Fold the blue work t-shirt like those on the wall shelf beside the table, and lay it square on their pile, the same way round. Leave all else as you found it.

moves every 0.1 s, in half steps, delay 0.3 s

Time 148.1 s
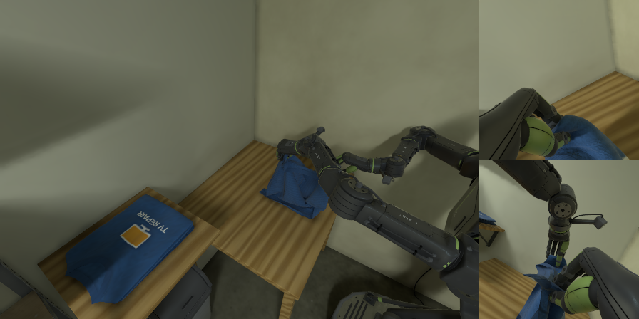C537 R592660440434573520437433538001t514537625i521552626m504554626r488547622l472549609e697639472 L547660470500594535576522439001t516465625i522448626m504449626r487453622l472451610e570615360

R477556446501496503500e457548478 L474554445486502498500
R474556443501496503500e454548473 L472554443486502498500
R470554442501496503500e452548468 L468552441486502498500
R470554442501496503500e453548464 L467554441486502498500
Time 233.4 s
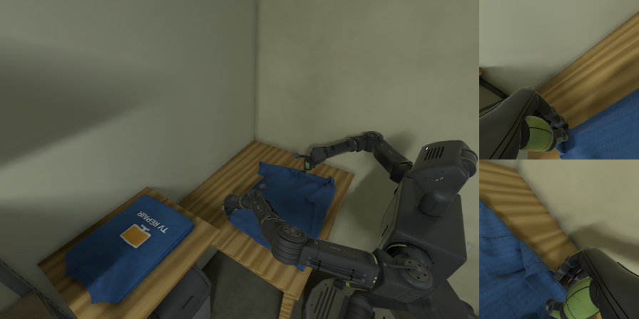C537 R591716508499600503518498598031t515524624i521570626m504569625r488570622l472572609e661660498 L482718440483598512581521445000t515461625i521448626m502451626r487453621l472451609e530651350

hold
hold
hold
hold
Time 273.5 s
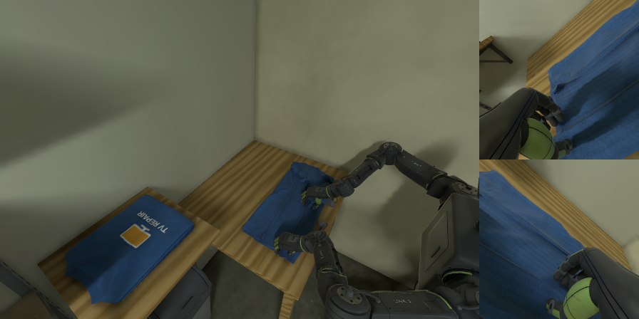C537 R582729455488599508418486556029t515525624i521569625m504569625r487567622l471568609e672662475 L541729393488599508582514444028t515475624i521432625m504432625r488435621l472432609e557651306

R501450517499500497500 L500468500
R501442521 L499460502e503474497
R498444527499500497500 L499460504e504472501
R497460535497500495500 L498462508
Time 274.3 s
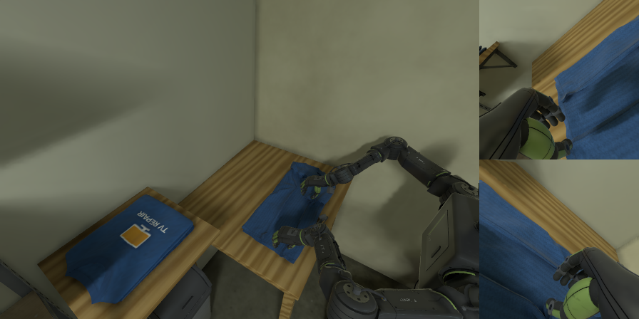C537 R581715463491599506418490556028t515525624i521568625m504568625r487569622l473571609e675655476 L540719395488599508582514444028t515475624i521432625m504431625r488431622l472429609e557645306

R502492566499500497500e514492502 L488476530501500503500
R503494570 L486478536
R501494574 L484482537501500503500e503492537
R501496574499500497500 L481484538e503492537
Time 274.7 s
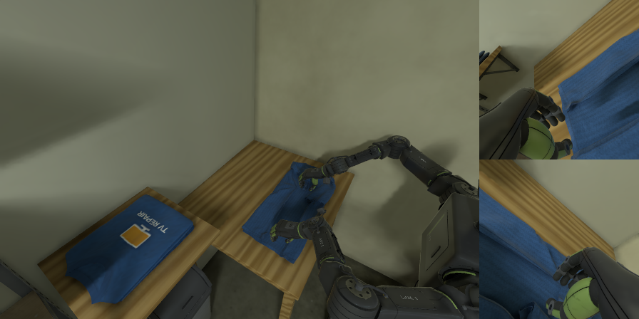C537 R581713475493600504417492556028t515525624i521568625m504568625r487569622l473571609e679654477 L537713399488599508582515444028t515475624i521432625m504431625r488431622l472429609e558643308

R502496572 L481488538501500503500e504498541
R503496568 L484494537
R503496562500502500500 L487496534
R503496537 L491496520502500501500
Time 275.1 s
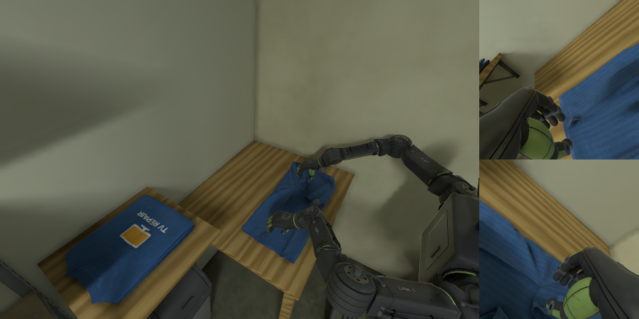C537 R581712491495600503417494556028t515525624i521568625m504568625r487569622l473571609e680654477 L533709407487599509582516444028t515475624i521432625m504431625r488431622l472429609e558641315

hold
R501496498
hold
hold
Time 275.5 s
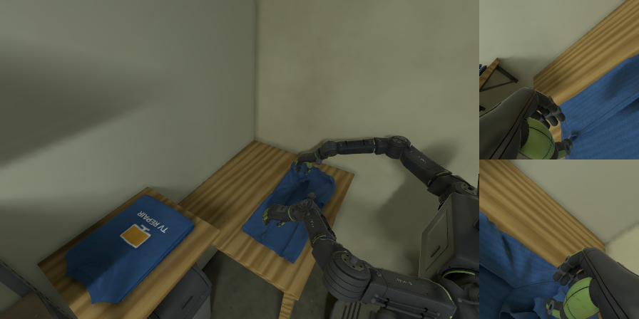C537 R582712504495600502417495556028t515525624i521568625m504568625r487569622l473571609e679655477 L530708415486599509581517445028t515475624i521432625m504431625r488431622l472429609e559642322

hold
hold
L499498496
hold
hold
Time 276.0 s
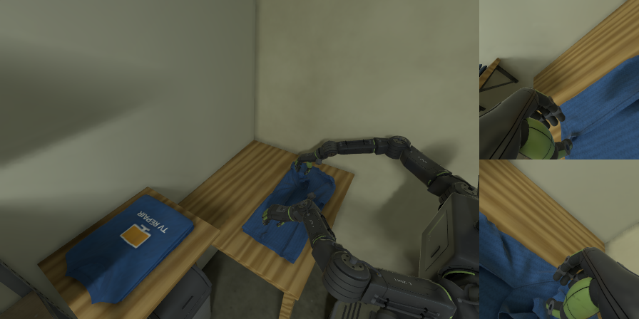C537 R582712504495600503418494556028t515525624i521568625m504568625r487569622l473571609e679655477 L530708414486599510581517445028t515475624i521432625m504431625r488431622l472429609e559642322

hold
R504514499499500497500t500497500i500503500m500503500r500503500l500503500
R507532498497500495500
R507542498
R507542498499500497500
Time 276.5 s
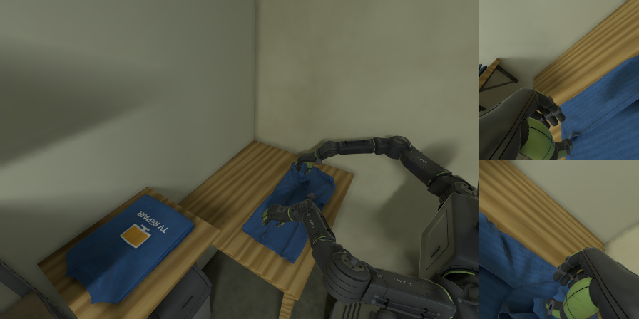C537 R582712504495600503418494556028t515525624i521568625m504568625r487569622l473571609e679655477 L530708414486599510581517445028t515475624i521432625m504431625r488431622l472429609e559642322

R509540499497500497500
R506536500497500497500
R503528499
R501520496e490502499
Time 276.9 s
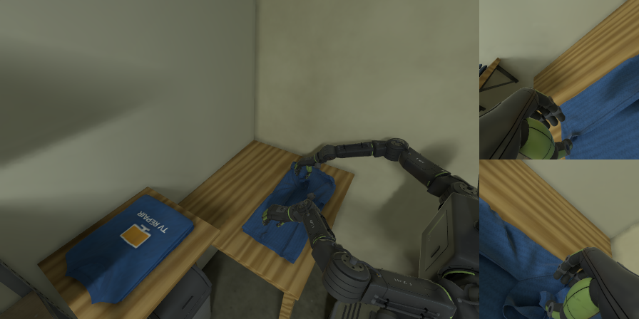C537 R583721504498600501417498556034t515522624i521571625m504571625r487572622l473574609e679659477 L530708414486599510581517445028t515475624i521432625m504431625r488431622l472429609e559642322

R501514496e492502498
R501508498
hold
hold
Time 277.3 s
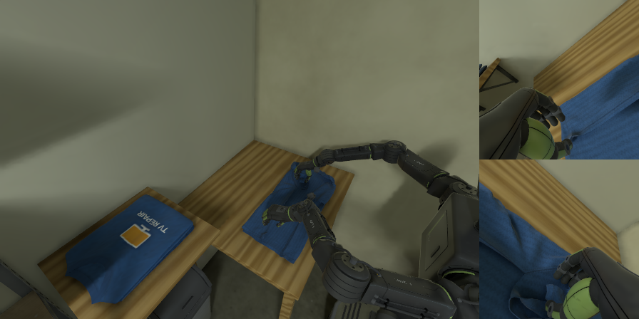C537 R584728504500600500417500556034t515522624i521571625m504571625r487572622l473574609e677661476 L530708414486599510581517445028t515475624i521432625m504431625r488431622l472429609e559642322

hold
hold
hold
R501496496
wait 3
Rt500505500i500496500m500496500r500494500l500495500
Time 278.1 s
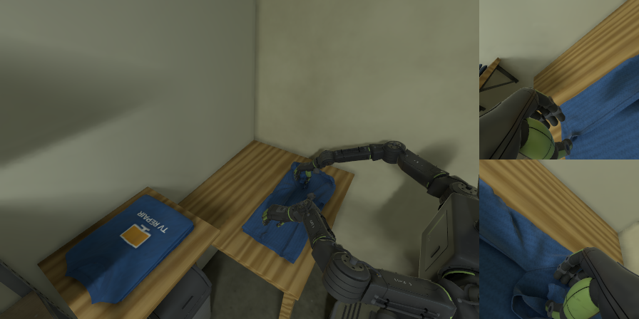C537 R584729504500600500417500556034t515522624i521571625m504571625r487572622l473574609e677662476 L530708414486599510581517445028t515475624i521432625m504431625r488431622l472429609e559642322

hold
Rt500505500i500496500r500494500l500495500
Rt500504500i500496500m500496500r500494500l500495500
Rt500504500i500496500m500496500r500494500l500495500
Ri500496500m500496500r500494500
Rt500504500i500496500m500496500r500494500l500496500
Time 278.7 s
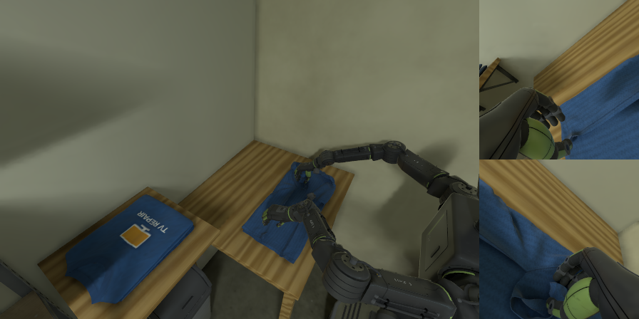C537 R584729504500600500417500556026t515527624i521568625m504568625r487566622l473569609e677662476 L530708414486599510581517445028t515475624i521432625m504431625r488431622l472429609e559642322

Rt500504500i500496500m500496500r500494500l500496500
Rt500504500i500495500m500496500r500494499l500496500
Rt500504500i500495500m500496500r500494499l500496500
Rt500504500i500495500m500496500r500494500l500496500
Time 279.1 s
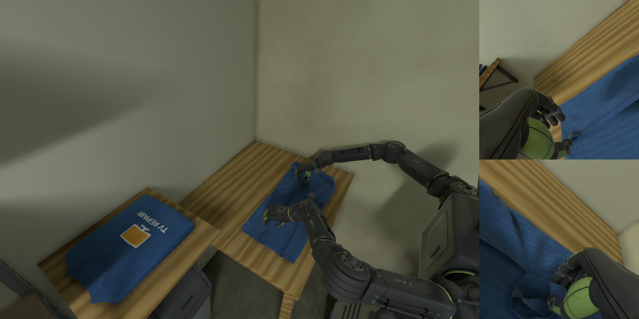C537 R584729504500600500417500556018t515531624i521563625m504563625r487559622l473564609e677662476 L530708414486599510581517445028t515475624i521432625m504431625r488431622l472429609e559642322

Rt500504500i500495500m500496500r500495500l500496500
Rt500504500i500495500m500496500r501495500l500496500
Rt500505500i500495500m500496500l500496500
Rt500505500i500494499m500495500l500496500
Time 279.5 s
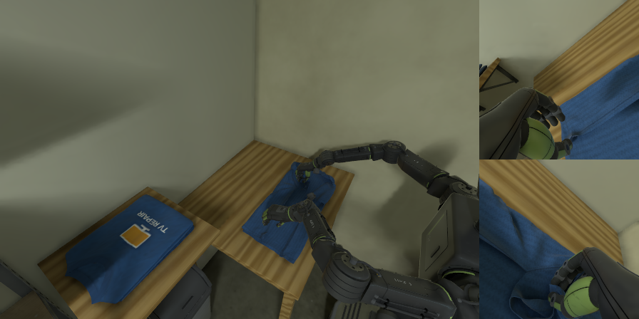C537 R584729504500600500417500556007t515535624i521557625m504558625r487552622l472559609e677662476 L530708414486599510581517445028t515475624i521432625m504431625r488431622l472429609e559642322

Rt500506500i500494499m500495500r500499500l500495500
Rt500508499i500493498m500495500l500495500
Rt500504499m500494499
Rt500511497m500497498
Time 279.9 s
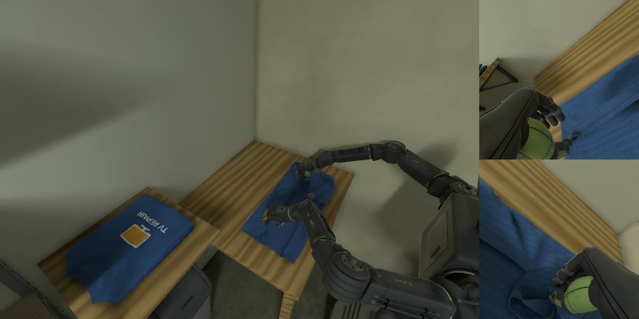C537 R584729504500600500417500556001t515538625i521553626m504554625r488547622l472554609e677662476 L530708414486599510581517445028t515475624i521432625m504431625r488431622l472429609e559642322

Rt502523491i498488495m500494496
Rt503533485i497483493m501492495
Rt504535483i497481491m501490494
Rm501490495
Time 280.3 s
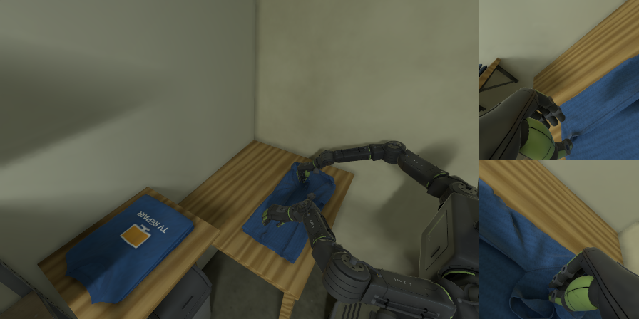C537 R584729504500600500417500556000t515537626i522552626m504552626r488547622l472549609e677662476 L530708414486599510581517445028t515475624i521432625m504431625r488431622l472429609e559642322

Ri495483492m501489495
Ri496482492
hold
hold
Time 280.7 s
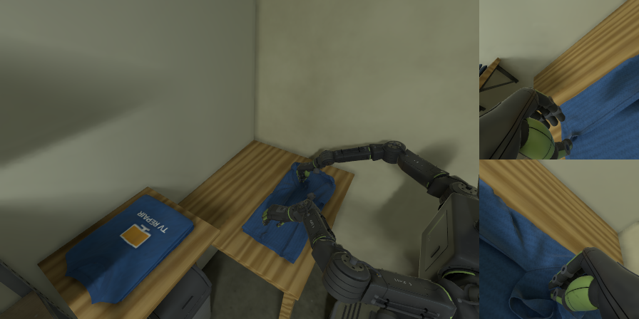C537 R584729504500600500417500556000t513541625i523551626m503553626r488547622l472549609e677662476 L530708414486599510581517445028t515475624i521432625m504431625r488431622l472429609e559642322

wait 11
R509488499
R515476499
R519468500
R521468500
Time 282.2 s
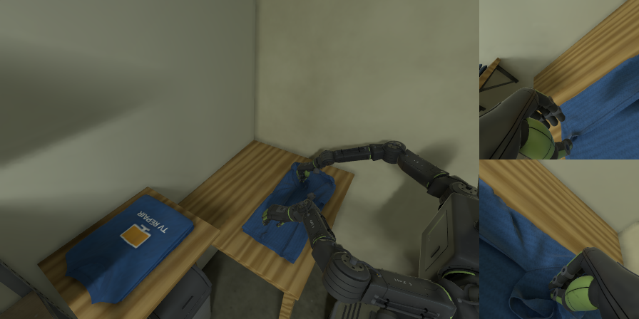C537 R584729504500600500417500556000t513541625i522550626m504553626r488547622l472549609e677662476 L530708414486599510581517445028t515475624i521432625m504431625r488431622l472429609e559642322

R520468502
R520468502
R519470500
R516474501501500498500
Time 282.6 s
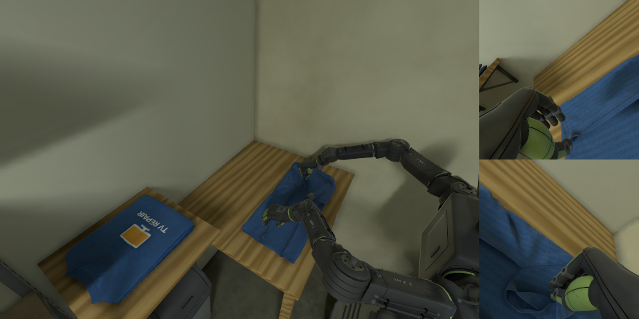C537 R588724504499600500417500556000t513541625i522550626m504553626r488547622l472549609e682659478 L530708414486599510581517445028t515475624i521432625m504431625r488431622l472429609e559642322

R509484499
hold
hold
R501496498
